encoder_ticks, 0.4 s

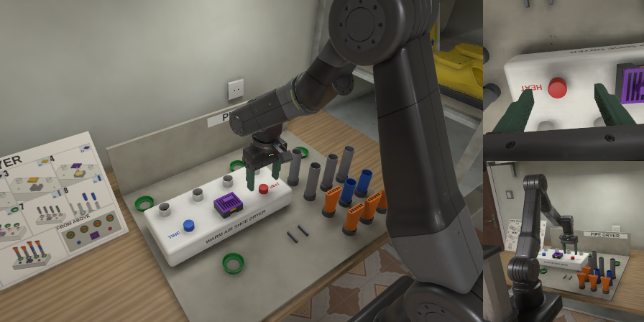R joints -7 40 89 0 50 8, 552 -2 136, 0 0 -100, 1 100 0, 74. Torso joints 506. Base. Camera 44 415 743, 64 -43 -63, -56 -83 0
1963,2504,3065,2047,2620,2137,74,506,0,0,2048

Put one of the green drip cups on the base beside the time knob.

1853,2460,3143,2047,2587,2243,74,506,0,0,2048
